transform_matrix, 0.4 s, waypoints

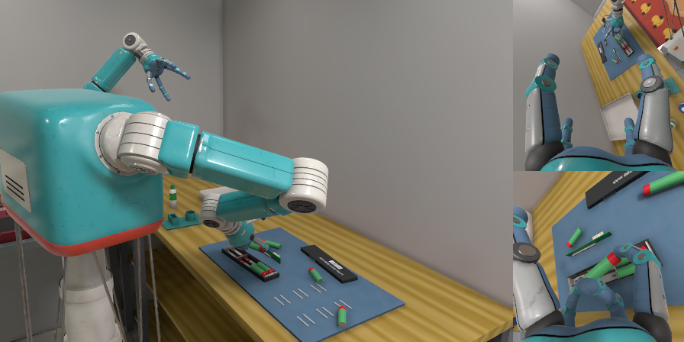R 415 -174 88, 73 8 -68, -68 -7 -73, 67, tips 0 -98 106, 37 0 124, 0 -17 79, -36 0 124. L 459 297 507, 14 -81 -57, -97 0 -25, 126, tips 0 73 123, 73 0 123, 0 -73 123, -73 0 123. Camera -360 -981 619, 67 69 -27, 72 -69 1
right matrix: 0.107 -0.675 0.730 0.415 -0.994 -0.072 0.080 -0.174 -0.002 -0.734 -0.679 0.088; gripper: 0.067; thumb: 0.000 -0.098 0.106; index: 0.037 0.000 0.124; middle: 0.000 -0.017 0.079; ring: -0.036 0.000 0.124
left matrix: -0.200 -0.969 0.145 0.459 -0.593 0.002 -0.805 0.297 0.780 -0.247 -0.575 0.507; gripper: 0.126; thumb: 0.000 0.073 0.123; index: 0.073 0.000 0.123; middle: 0.000 -0.073 0.123; ring: -0.073 0.000 0.123

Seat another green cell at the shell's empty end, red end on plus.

right matrix: -0.096 -0.666 0.740 0.437 -0.995 0.063 -0.072 -0.087 0.002 -0.743 -0.669 0.076; thumb: 0.000 -0.098 0.105; index: 0.023 0.000 0.121; ring: -0.024 0.000 0.121
left matrix: -0.200 -0.969 0.144 0.460 -0.592 0.003 -0.806 0.297 0.781 -0.246 -0.574 0.507
